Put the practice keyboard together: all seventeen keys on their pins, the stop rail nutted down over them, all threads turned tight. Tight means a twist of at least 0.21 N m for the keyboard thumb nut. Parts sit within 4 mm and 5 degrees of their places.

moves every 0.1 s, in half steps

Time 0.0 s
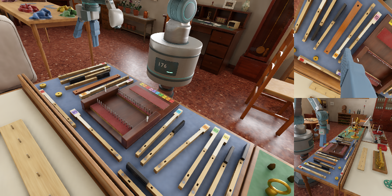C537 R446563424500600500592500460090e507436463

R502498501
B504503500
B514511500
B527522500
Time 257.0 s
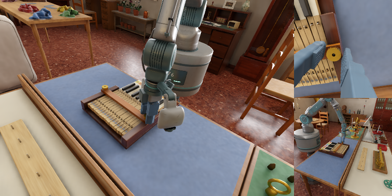C537 R512603347499600500545500410036e531456393

R515498515500372500500
R512498516500372500500
R509498519502372501500
R504498521502372501500
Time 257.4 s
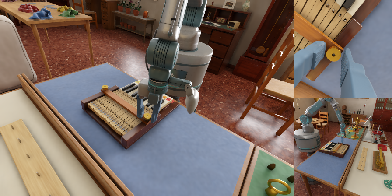C537 R515603350500600499598500478036e532455394

R499496522502370501500
R495498522502370501500
R490498517502372501500
R488498517502372501500
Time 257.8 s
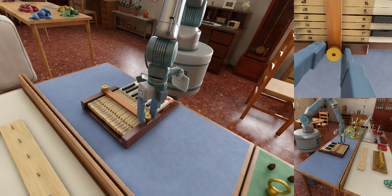C537 R514603353500600500578501563036e531454395

R485498513502372501500
R483498510502370501500
R481498504502374501500
R482498501500388500500
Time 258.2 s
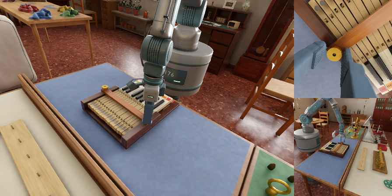C537 R510603355500600500500500600036e529454396

R487498499500408500500
R493498495499432502500
R499496493499452502500
R501496494500476500500
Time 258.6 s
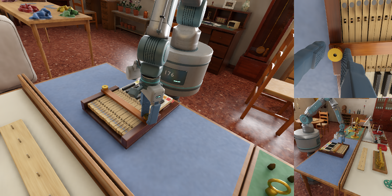C537 R509603354500600500450500587036e528455396

R501498498500492500500
hold
R501498503
hold
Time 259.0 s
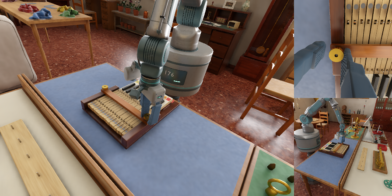C537 R509603354500600500447500585036e528455396

R502496501500500500464
hold
hold
R499498502
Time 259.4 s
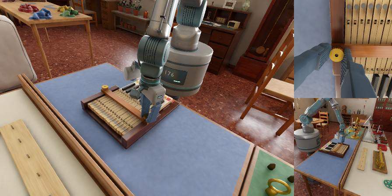C537 R509603353500600500447500585025e528455396

hold
hold
R501498503500516500500
R505498504498542499500
R508498506498574499500
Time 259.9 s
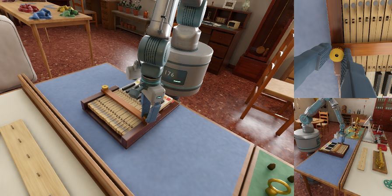C537 R509603354500600500458500591025e528455396

R511498505498602499500
R514498502498620499500
R515498500498628499500
R514498498498630499500
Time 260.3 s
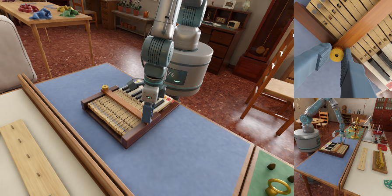C537 R511603354499600500534500594025e530454396

R513498495498630499500
R510498491498628499500
R509498491498628499500
R505498489498628499500
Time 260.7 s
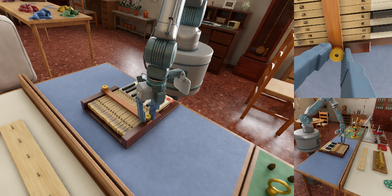C537 R513603352500600501594500533025e531455394

R503498488497630501500
R499498487497630501500
R497498488497628501500
R493498490497628501500
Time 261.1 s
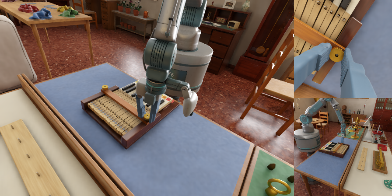C537 R513603349500600501585501447025e531456394

R492498492497628501500
R490498493497630501500
R488498497497630501500
R487498499497630501500
